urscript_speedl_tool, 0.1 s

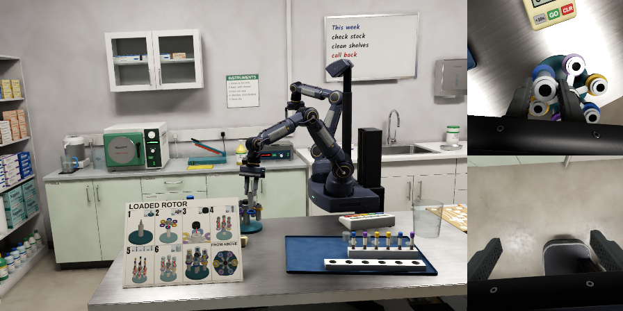R 411 267 2613, -1 96 28, 100 0 7, 110. L 56 499 1666, -13 97 -21, -85 0 53, 31. Base. Camera 690, -1 19 98, 100 4 0

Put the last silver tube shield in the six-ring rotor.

speedl(in_tool([0.000, 0.000, 0.000, 0.00, 0.00, 0.00]), a=5) # right
rq_move(0) # right
speedl(in_tool([-0.004, -0.003, 0.049, 0.00, 0.00, 0.00]), a=5) # left
rq_move(192) # left
set_base([0.000, 0.000, 0.00])
